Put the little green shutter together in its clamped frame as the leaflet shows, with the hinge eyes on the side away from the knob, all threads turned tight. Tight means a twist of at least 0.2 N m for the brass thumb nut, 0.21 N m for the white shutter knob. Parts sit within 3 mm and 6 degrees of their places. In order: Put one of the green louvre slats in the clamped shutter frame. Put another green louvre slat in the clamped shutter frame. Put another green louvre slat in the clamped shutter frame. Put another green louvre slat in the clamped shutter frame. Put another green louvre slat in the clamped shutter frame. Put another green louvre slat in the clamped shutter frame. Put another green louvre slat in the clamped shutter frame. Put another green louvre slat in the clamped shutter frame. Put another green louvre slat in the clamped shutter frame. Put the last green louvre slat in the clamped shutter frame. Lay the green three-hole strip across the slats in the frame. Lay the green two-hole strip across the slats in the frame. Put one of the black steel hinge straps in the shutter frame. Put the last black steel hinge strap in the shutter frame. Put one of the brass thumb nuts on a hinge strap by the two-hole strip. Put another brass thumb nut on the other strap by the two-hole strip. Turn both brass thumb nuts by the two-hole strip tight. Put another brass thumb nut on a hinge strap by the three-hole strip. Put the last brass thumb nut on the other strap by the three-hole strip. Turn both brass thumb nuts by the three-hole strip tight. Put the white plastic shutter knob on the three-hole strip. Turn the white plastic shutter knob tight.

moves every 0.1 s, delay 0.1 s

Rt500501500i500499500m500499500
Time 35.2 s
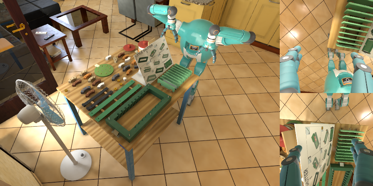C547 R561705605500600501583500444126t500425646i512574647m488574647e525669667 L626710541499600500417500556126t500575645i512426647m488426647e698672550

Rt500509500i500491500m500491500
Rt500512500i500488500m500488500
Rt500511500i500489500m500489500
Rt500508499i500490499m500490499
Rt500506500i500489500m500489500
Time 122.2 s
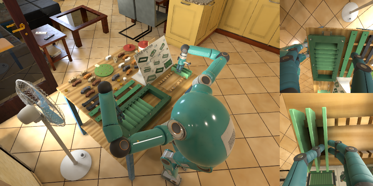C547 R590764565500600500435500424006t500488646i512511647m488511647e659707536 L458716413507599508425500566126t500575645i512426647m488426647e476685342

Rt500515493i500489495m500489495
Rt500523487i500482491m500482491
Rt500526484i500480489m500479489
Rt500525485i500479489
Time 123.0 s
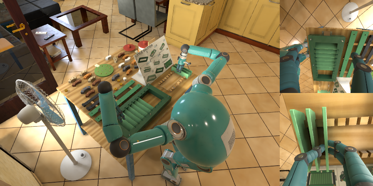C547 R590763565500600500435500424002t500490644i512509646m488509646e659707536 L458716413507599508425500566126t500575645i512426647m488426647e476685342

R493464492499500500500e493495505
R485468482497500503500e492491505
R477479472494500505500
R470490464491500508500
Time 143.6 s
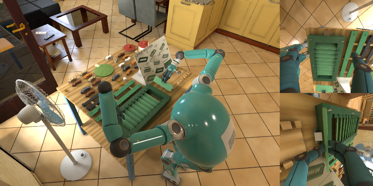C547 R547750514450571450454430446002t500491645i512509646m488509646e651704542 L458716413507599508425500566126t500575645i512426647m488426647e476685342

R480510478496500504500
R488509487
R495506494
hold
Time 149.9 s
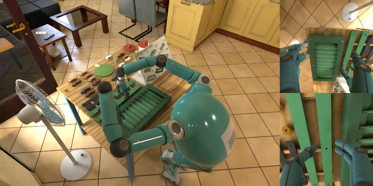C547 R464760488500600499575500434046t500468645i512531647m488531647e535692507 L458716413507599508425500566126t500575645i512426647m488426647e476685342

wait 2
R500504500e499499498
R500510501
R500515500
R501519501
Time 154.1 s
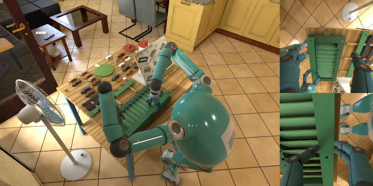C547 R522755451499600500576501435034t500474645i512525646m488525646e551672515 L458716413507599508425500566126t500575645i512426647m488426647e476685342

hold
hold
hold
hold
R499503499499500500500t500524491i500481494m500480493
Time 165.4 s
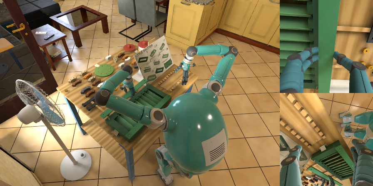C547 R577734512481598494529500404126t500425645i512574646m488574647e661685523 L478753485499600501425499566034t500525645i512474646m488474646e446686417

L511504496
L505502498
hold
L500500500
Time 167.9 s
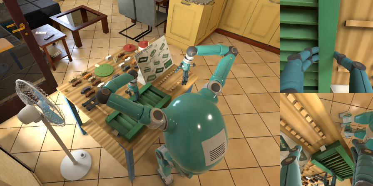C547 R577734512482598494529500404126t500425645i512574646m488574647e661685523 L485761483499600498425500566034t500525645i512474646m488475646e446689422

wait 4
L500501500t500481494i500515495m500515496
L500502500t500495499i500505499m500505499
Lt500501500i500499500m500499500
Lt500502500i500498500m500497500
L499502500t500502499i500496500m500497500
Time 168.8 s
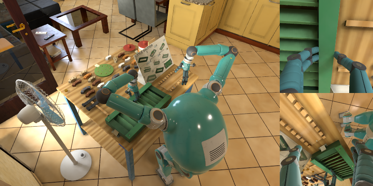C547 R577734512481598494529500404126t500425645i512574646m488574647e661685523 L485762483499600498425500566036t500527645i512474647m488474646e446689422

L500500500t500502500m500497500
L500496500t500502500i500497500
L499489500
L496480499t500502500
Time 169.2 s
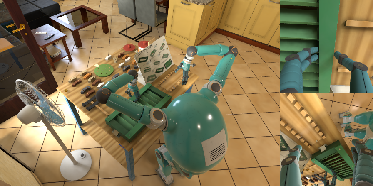C547 R577734512482598494529500404126t500425645i512574646m488574647e661685523 L485761483499600498425500566042t500530645i512470646m488470646e446689422

L491473499t500498500i500503500m500503500
L477478499t500493499i500505499m500505499
L463488497t500498500i500503500m500502500
L453496496t500492498i500506499m500506499
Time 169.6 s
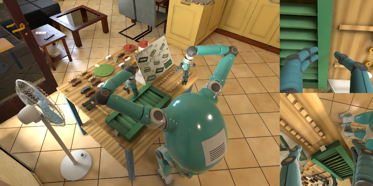C547 R577734512481598494529500404126t500425645i512574646m488574647e661685523 L480752483499600499425500566039t500528645i512471646m488472646e446687417

L449500496501500500500t500502501i500500501m500500501e495505478
L448501496
L448500496500500500500
L447501496500500500500i500499500
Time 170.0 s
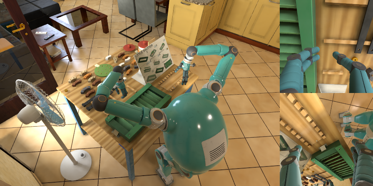C547 R577734512481598494529500404126t500425645i512574646m488574647e661685523 L458751481499600499425500566035t500526645i512474647m488474646e444689408

L447501496
L448501496501500500500
L448501496
L450502497e500502505
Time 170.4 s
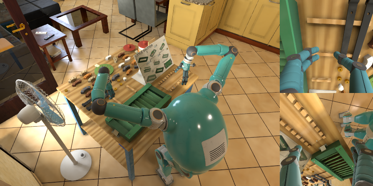C547 R577734512481598494529500404126t500425645i512574646m488574647e661685523 L435751479500600500425500566038t500528646i512473647m488474647e442693405

L454506497
L463513498
L472520498500500500500
L481519499
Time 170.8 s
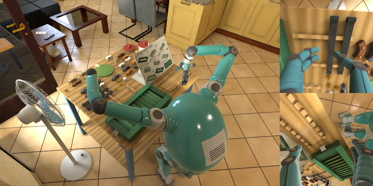C547 R577734512482598494529500404126t500425645i512574646m488574647e661685523 L415754478500600500425500566038t500528646i512473647m488474647e442695408

L489514499
L495507500
hold
hold
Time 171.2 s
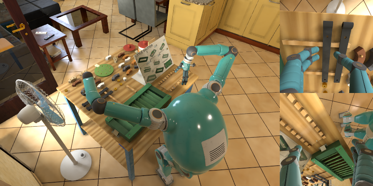C547 R577734512482598494529500404126t500425645i512574646m488574647e661685523 L409761477501600500425501566038t500528646i512473647m488474647e441697410

hold
hold
L504503503
L507508507
L511513513
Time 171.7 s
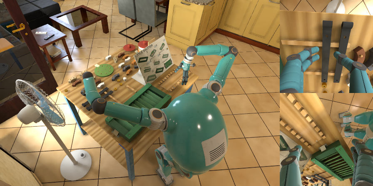C547 R577734512482598494529500404126t500425645i512574646m488574647e661685523 L410761478500600500425500566038t500528646i512473647m488474647e441697410

L513517515
L511518512
L506516506
L502512503
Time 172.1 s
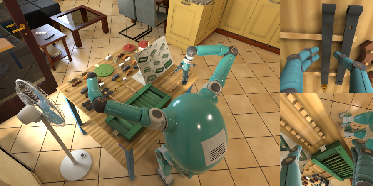C547 R577734512482598494529500404126t500425645i512574646m488574647e661685523 L415768483500600500425500566038t500528646i512473647m488474647e441699414

L501508501t500495500i500504500m500504500
L500504500t500492500i500508500m500507500
Lt500492498i500506499m500506499
Lt500497500i500503500m500503500
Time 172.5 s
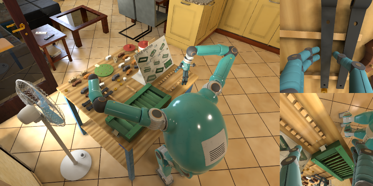C547 R577734512482598494529500404126t500425645i512574646m488574647e661685523 L415771484500600500425500566031t500524646i512476647m488477647e441701415

Lt500498500i500502500
Lt500488496i500510497m500510497
Lt500478491i500517494m500517494
Lt500473487i500521492m500521492
hold
Li500521492m500521492
hold
L500499500
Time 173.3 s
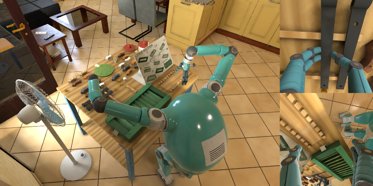C547 R577734512482598494529500404126t500425645i512574646m488574647e661685523 L415772484500600500425500566022t500519645i512480646m488480646e441701415

L500495500
L500488500
L501476501
L503467501501501500500
L511465502500505500500e504484497
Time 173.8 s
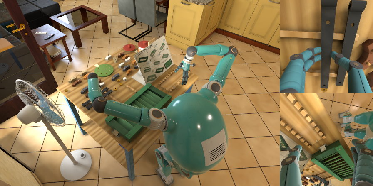C547 R577734512482598494529500404126t500425645i512574646m488574647e661685523 L415767484500600500425500566022t500519645i512480646m488480646e441699414

L522469504500510500500
L532479507500515500500
L538489507500517500500
L542495508500518500500
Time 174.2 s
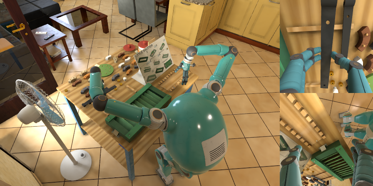C547 R577734512482598494529500404126t500425645i512574646m488574647e661685523 L424754486500600500435500576022t500519645i512480646m488480646e443694413

L543498508500519500500
L543499509500519500500
L543499509500519499500
L543499508500519499500e504494511
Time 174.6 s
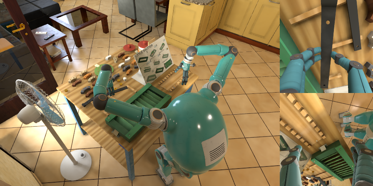C547 R577734512482598494529500404126t500425645i512574646m488574647e661685523 L442753489499600500458499591022t500519645i512480646m488480646e443692414

L543499508500518500500
L543499508500518500500
L542499508500519499500
L543499508500519499500
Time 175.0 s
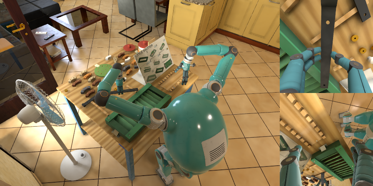C547 R577734512482598494529500404126t500425645i512574646m488574647e661685523 L461753493499600500485500599022t500519645i512480646m488480646e445690419

L543500508500518500500
L542499509500518500500e510494523
L542499509500519499500e512493524
L543499508500519499500
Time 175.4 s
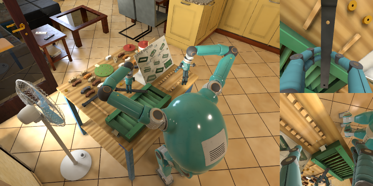C547 R577734512482598494529500404126t500425645i512574646m488574647e661685523 L480753496500600500513500599022t500519645i512480646m488480646e448689429

L543499508500518500500
L542499508500518500500
L542499508500519500500
L543499508500519500500
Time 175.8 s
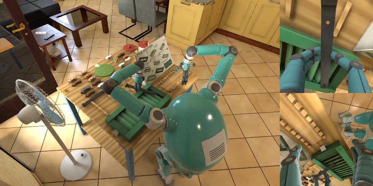C547 R577734512482598494529500404126t500425645i512574646m488574647e661685523 L499753500500600500540500592022t500519645i512480646m488480646e454688440

L541499508500517499500e521498527
L536501507500514499500e519499523
L529503506500510500500e516501519
L518504504500505500500e511500512
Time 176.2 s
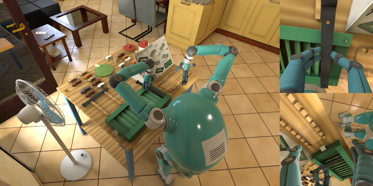C547 R577734512482598494529500404126t500425645i512574646m488574647e661685523 L516754503500600500562500578022t500519645i512480646m488480646e463687451

L510503502
hold
L501500500
hold
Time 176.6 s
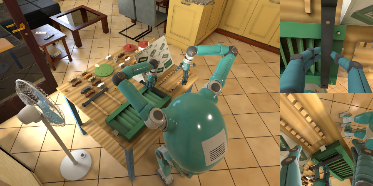C547 R577734512482598494529500404126t500425645i512574646m488574647e661685523 L522755504500600500566500575022t500519645i512480646m488480646e466687455

hold
hold
L505500501
L510500502
L516501504
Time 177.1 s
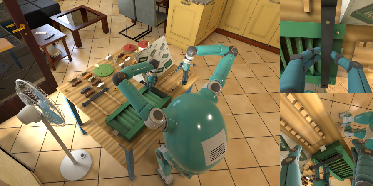C547 R577734512482598494529500404126t500425645i512574646m488574647e661685523 L523756505500600500566500575022t500519645i512480646m488480646e467688456

L520502505
L517504504
L510505502
L504507500
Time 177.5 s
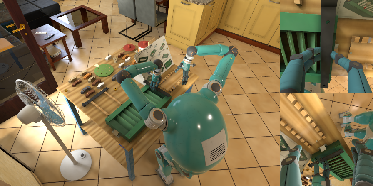C547 R577734512482598494529500404126t500425645i512574646m488574647e661685523 L531757506500600500566500575022t500519645i512480646m488480646e472688460

L501508500
L500507500
L500505500
hold
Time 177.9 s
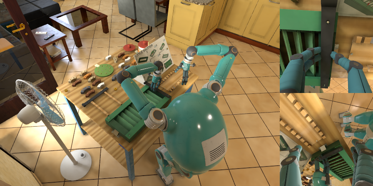C547 R577734512482598494529500404126t500425645i512574646m488574647e661685523 L531761507500600500566500575022t500519645i512480646m488480646e472690462

hold
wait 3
L500500500t500487495i500511496m500511496
Lt500499500i500501500m500501500
Lt500501500i500499500m500499500
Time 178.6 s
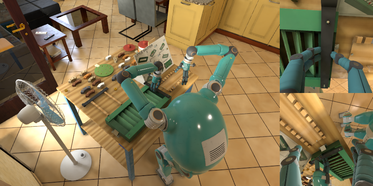C547 R577734512482598494529500404126t500425645i512574646m488574647e661685523 L531761507500600500566500575023t500520645i512480646m488480646e472690462

Lt500502500i500497500m500497500
Lt500503500i500496500m500496500
L500499500t500506500i500495500m500495500
L500495500
L499488500
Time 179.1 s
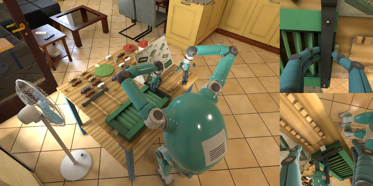C547 R577734512482598494529500404126t500425645i512574646m488574647e661685523 L531761507500600500566500575031t500524645i512475647m488475647e472690462

L494478499500498500500
L487473498500496500500t500501500
L472480495500490500500e484488479
L456491493500485500500
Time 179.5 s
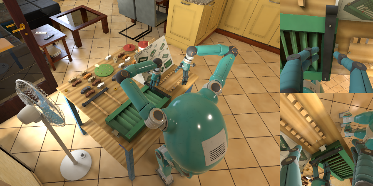C547 R577734512481598494529500404126t500425645i512574646m488574647e661685523 L528752506500600500563500577037t500528645i512473647m488473647e471687459

L447497491500482500500
L444500491500481500500
L445501492499480500500
L445502492499481500500e478503467
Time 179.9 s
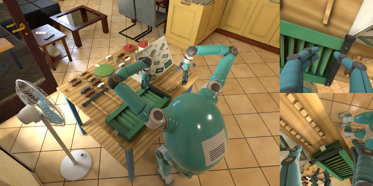C547 R577734512481598494529500404126t500425645i512574646m488574647e661685523 L507750503500600501542499591038t500528645i512473647m488473647e459686445

L444502491500481500500e482501468
L444501491500481501500
L444501492500480501500
L444501492500480501500
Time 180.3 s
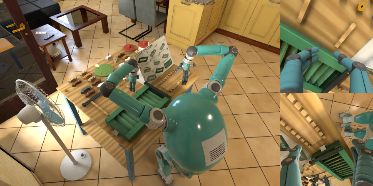C547 R577734512481598494529500404126t500425645i512574646m488574647e661685523 L482751499501600500514500599038t500528645i512473647m488473647e450687431

L444501491500481500500
L445501491500481500500
L445501492500481501500
L444501492500481501500e497501490
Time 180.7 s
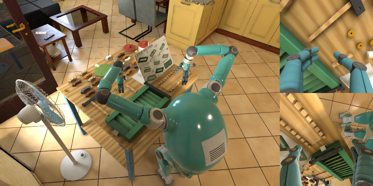C547 R577734512481598494529500404126t500425645i512574646m488574647e661685523 L458751495501600500484500599038t500528645i512473647m488473647e445691421

L444501492500481500500
L445500492500480500500
L444501491500480501500
L444502491500481501500
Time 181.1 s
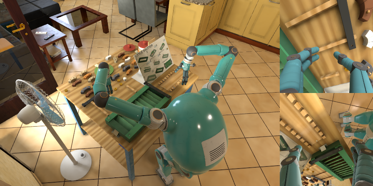C547 R577734512482598494529500404126t500425645i512574646m488574647e661685523 L433751492501600500456500590038t500528645i512473647m488473647e444692417

L446502492500482501500
L449505493500482501500
L458513495500486501500
L468520496500490501500
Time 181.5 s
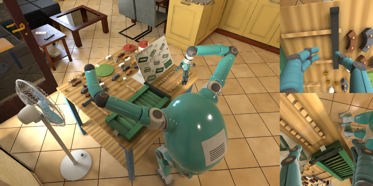C547 R577734512481598494529500404126t500425645i512574646m488574647e661685523 L410753488501600500432500574038t500528645i512473647m488473647e444696421

L479520498500494501500
L487515499500497501500
L494508499
hold
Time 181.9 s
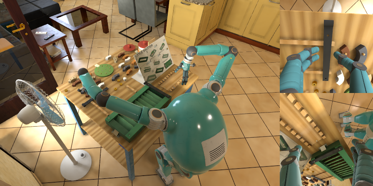C547 R577734512482598494529500404126t500425645i512574646m488574647e661685523 L399760486500600500425500566038t500528645i512473647m488473647e444701426

hold
hold
hold
L503503504
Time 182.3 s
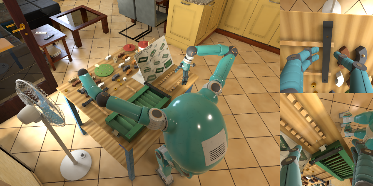C547 R577734512482598494529500404126t500425645i512574646m488574647e661685523 L399761486500600500425500566038t500528645i512473647m488473647e444702426

L507507509
L511513514
L513516515
L510517512
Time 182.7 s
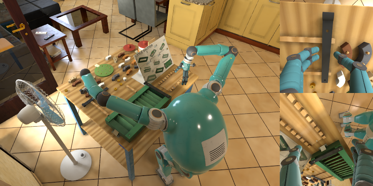C547 R577734512482598494529500404126t500425645i512574646m488574647e661685523 L402765491500600500425500566038t500528645i512473647m488473647e444703428

L506515507
L502512502
L500508501t500496500i500504500m500504500
L500504501t500492500i500508500m500508500
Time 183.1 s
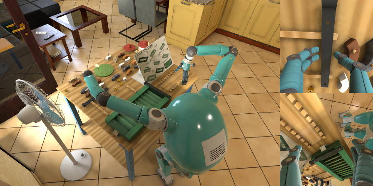C547 R577734512482598494529500404126t500425645i512574646m488574647e661685523 L404771493500600500425500566038t500528645i512473647m488473647e444705430

L501501500500499500500t500493498i500505499m500505499
Lt500498500i500502500m500502500
L500500500500500500500i500505500m500505500
Lt500501500i500504500m500504500
L500500500i500501500m500501500
Lt500488496i500507497m500507497
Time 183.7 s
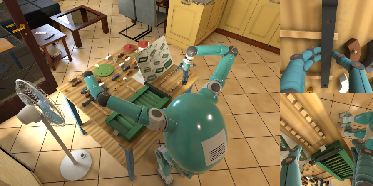C547 R577734512482598494529500404126t500425645i512574646m488574647e661685523 L405772493500600500425500566026t500524645i512480647m488480647e444706430

Lt500478491i500514494m500514494
Lt500473488i500519492m500520492
hold
L500499500i500519493
L500495500
L500488499
L500476499e502486501
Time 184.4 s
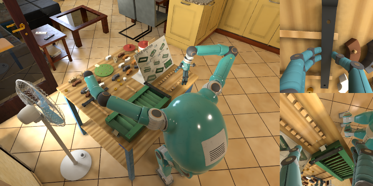C547 R577734512482598494529500404126t500425645i512574646m488574647e661685523 L405771493500600500425500566022t500520644i512481646m488481646e444706430

L501466499500502500500
L506464494500505500500
L510470488500509500500
L515480481500514500500
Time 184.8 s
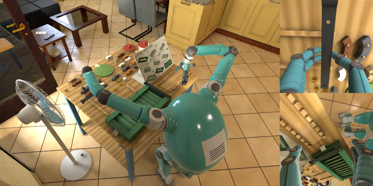C547 R577734512482598494529500404126t500425645i512574646m488574647e661685523 L406759492500600500427500568022t500520644i512481646m488481646e445699428

L518489477500517500500
L520495475500519499500
L521498475500519499500
L521499474499518500500
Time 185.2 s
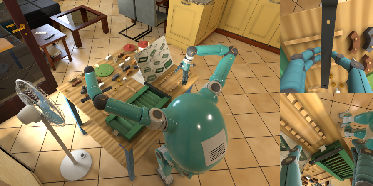C547 R577734512482598494529500404126t500425645i512574646m488574647e661685523 L413753483500600500446499584022t500520644i512481646m488481646e442695414

L521499474499518500500
L521499474500519499500
L521499475500519499500
L521499475500519499500
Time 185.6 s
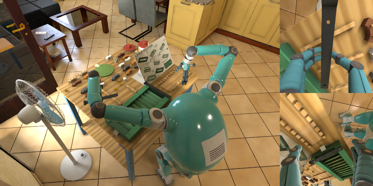C547 R577734512481598494529500404126t500425645i512574646m488574647e661685523 L422753472499600500471500596022t500520644i512481646m488481646e442695399

L521499475500519499500
L521499474500518499500
L521499474500518499500
L521499474500518500500
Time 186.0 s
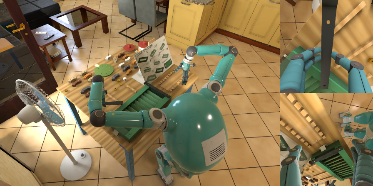C547 R577734512482598494529500404126t500425645i512574646m488574647e661685523 L431753461500600500499500600022t500520644i512481646m488481646e443696386

L521499475499519500500
L521499475499519499500
L521499475500518499500
L521499474500518499500
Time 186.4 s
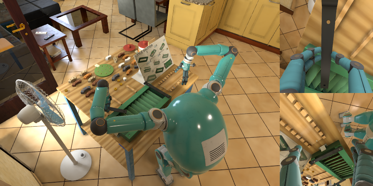C547 R577734512482598494529500404126t500425645i512574646m488574647e661685523 L440753449500600500527500596022t500520644i512481646m488481646e446697375

L521500474500519500500i500520492m500520492e510508475
L521500475500519500500
L520499476500518499500
L518501478499514499500
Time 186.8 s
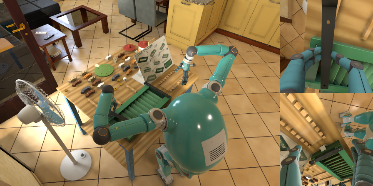C547 R577734512482598494529500404126t500425645i512574646m488574647e661685523 L450754438499600501553500585022t500520644i512481646m488481646e451700363

L515503481499509499500
L511504487500505500500
L506503493500502500500
L503501497
